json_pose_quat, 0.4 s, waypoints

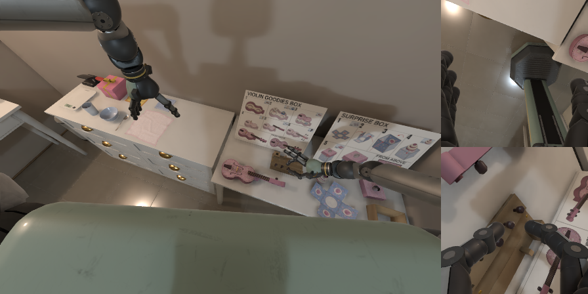R 440 -342 85, 29 65 -70, 68 37 63, 22, tips 0 -21 145, 23 102 129, 0 19 146, -23 102 129. L 494 262 394, 0 0 -100, 0 -100 0, 126, tips 0 76 145, 23 -74 147, 0 -74 147, -23 -74 147. Base. Camera 122 3 797, 51 3 -86, 6 -100 0
{"right": {"position": [0.440, -0.342, 0.085], "rotation": [0.014, -0.407, -0.827, -0.388], "gripper": 0.022, "thumb": [0.000, -0.021, 0.145], "index": [0.023, 0.102, 0.129], "middle": [0.000, 0.019, 0.146], "ring": [-0.023, 0.102, 0.129]}, "left": {"position": [0.494, 0.262, 0.394], "rotation": [0.000, -1.000, 0.000, 0.001], "gripper": 0.126, "thumb": [0.000, 0.076, 0.145], "index": [0.023, -0.074, 0.147], "middle": [0.000, -0.074, 0.147], "ring": [-0.023, -0.074, 0.147]}, "base": [0.000, 0.000, 0.000]}

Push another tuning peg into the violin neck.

{"right": {"position": [0.448, -0.356, 0.081], "rotation": [0.117, -0.642, -0.607, -0.454], "thumb": [0.000, -0.020, 0.145], "index": [0.023, 0.102, 0.130], "ring": [-0.023, 0.103, 0.130]}}
